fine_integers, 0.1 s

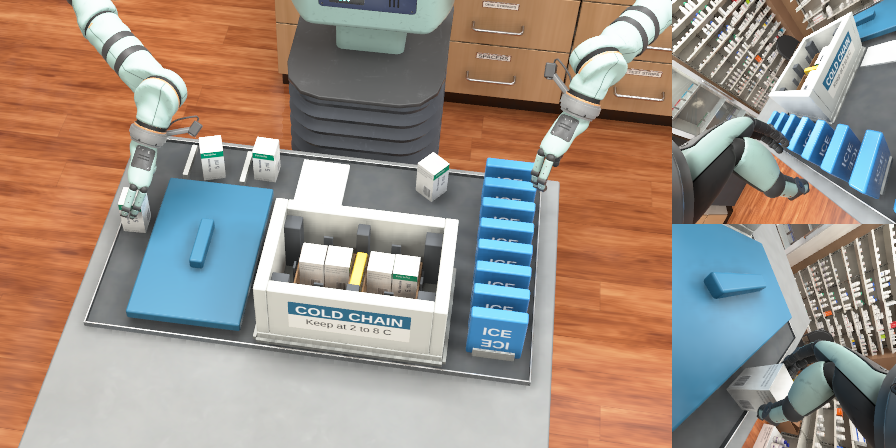R 507 -361 73, 1 -34 -94, 100 4 0, 52, tips 13 7 105, 18 72 106, 3 71 106. L 449 355 201, -1 0 -100, -91 42 0, 48, tips 13 -9 105, 18 -69 106, 4 -70 106. Base. Camera 1768 199 1579, -64 -10 -76, -15 99 0
50698,-36072,7266,19940,20693,-3483,5219,1296,695,10476,1784,7212,10572,343,7137,10552,44921,35520,20073,16916,-26395,0,4786,1250,-905,10473,1801,-6943,10565,376,-6961,10560,0,0,0

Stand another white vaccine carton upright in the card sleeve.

50695,-36071,7281,19938,20692,-3480,4437,1296,1095,10476,1784,6912,10572,343,6637,10552,44906,35515,20083,16917,-26398,0,4785,1254,-898,10473,1797,-6963,10566,380,-6980,10563,8,-18,-1
